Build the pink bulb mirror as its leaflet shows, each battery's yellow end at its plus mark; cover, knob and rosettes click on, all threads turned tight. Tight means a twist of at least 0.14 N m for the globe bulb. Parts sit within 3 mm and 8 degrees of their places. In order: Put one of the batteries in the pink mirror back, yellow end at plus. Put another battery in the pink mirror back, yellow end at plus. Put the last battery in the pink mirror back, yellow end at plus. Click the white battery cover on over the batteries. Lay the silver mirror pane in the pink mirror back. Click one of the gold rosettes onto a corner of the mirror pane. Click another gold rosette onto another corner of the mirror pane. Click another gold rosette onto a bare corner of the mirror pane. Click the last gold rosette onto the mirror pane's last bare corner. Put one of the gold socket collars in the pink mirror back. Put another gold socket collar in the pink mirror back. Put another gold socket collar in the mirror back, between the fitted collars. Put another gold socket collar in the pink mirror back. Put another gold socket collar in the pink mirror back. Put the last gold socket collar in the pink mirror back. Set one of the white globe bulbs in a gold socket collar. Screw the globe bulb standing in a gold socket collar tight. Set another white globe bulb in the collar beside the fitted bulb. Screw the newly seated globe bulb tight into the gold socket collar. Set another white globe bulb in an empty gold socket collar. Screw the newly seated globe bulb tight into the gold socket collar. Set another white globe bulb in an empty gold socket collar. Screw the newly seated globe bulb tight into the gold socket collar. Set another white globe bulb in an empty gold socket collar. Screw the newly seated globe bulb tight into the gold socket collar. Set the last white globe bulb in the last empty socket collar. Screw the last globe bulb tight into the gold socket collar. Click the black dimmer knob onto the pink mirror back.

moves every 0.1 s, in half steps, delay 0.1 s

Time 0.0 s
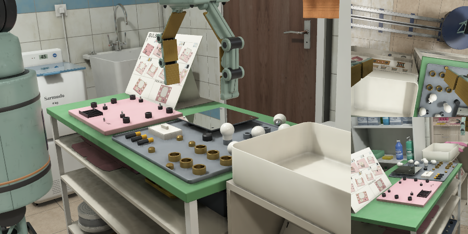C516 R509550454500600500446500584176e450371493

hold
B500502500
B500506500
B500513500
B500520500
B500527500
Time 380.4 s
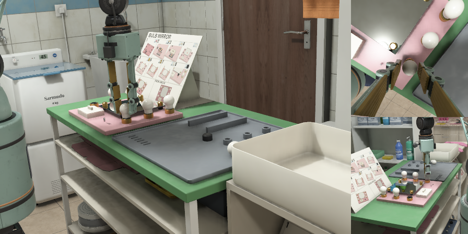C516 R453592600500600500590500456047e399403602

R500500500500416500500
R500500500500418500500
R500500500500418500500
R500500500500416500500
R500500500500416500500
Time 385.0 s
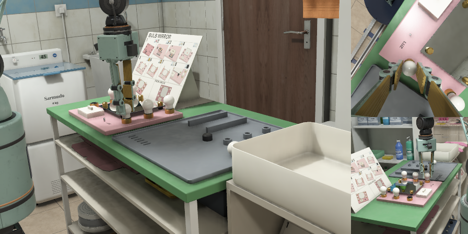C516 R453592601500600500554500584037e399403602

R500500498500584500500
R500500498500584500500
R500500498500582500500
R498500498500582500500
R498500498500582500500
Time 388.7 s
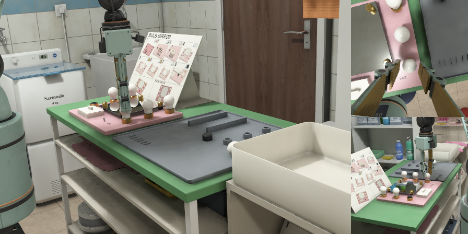C516 R453587600500600500519500402051e395401602

R534456453511508494500
R546480434517512491500
R560498421518514488500
R563498414517512484500
R566498410515512481500
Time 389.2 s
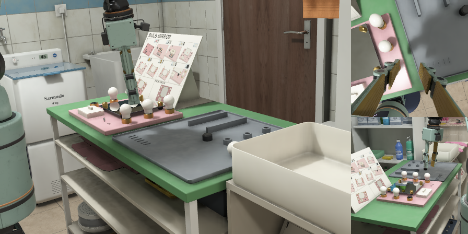C516 R466579583510598515510514401054e390400588

R569500405512510477500
R569500405507508474500
R569500405503508473500
R569498405501508471500
R571498403496506470500
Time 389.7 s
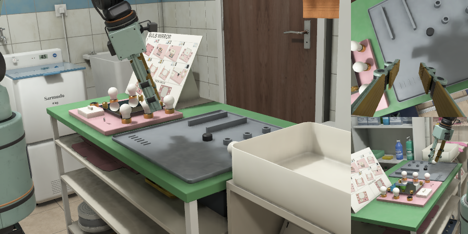C516 R484578558531593522506521402054e396405572

R570498401492504471500
R571498403490504471500
R569498405486504472500
R569498405484504472500
R572502407483504475500
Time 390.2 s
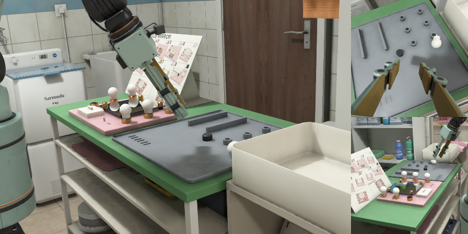C516 R501578533551585515509512401054e401410558

R576510410481504477500
R578526430482502481500
R572550462488502488500
R563562488
R549556503
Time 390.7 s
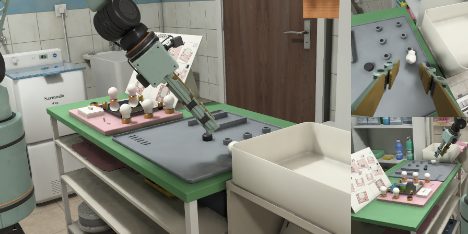C516 R518586519560580507509502400054e411419550

R533536504
R517518503497502496500
R506508501
hold
hold
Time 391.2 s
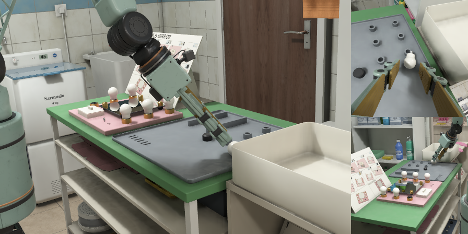C516 R524593519561579505508500400054e420426548

hold
R506508501
R513518502500502500500
R523528504
R527532503
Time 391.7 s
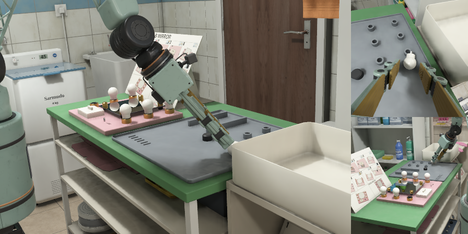C516 R526596519561579505507500400054e422427547

R527532501
R520528500
R513516502
R506508501
R504502499
